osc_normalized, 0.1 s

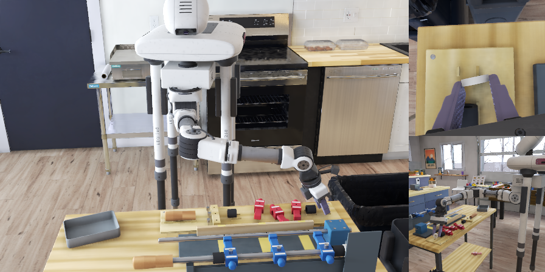R 570 532 857, -17 39 -90, 92 40 0, 32. Base. Camera 1897 313 1670, -91 -13 -39, -14 99 -2

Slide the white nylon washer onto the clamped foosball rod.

[0.015, -0.039, 0.061, 0.000, 0.000, 0.000, 0.60, 0.000, 0.000, 0.000]
